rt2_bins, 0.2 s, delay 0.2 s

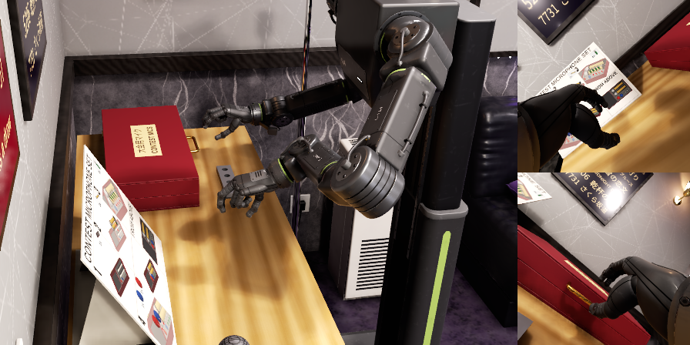R 382 -372 101, 76 3 -65, 65 2 76, 39, tips 12 14 105, 20 65 105, 5 65 105, -8 33 55, -18 33 50. L 397 121 141, 32 -8 -95, -95 4 -32, 47, tips 13 -10 104, 20 -69 105, 5 -69 105, -8 -34 55, -18 -33 50. Base. Camera 621 1373 911, -19 -86 -47, -98 19 3

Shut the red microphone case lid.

0 124 129 132 128 128 128 97 128 128 128 128 128 128 128 128 128 128 128 128 128 128 128 114 150 126 131 120 133 100 128 128 128 128 128 128 128 128 128 128 128 128 128 128 128 128 128 128
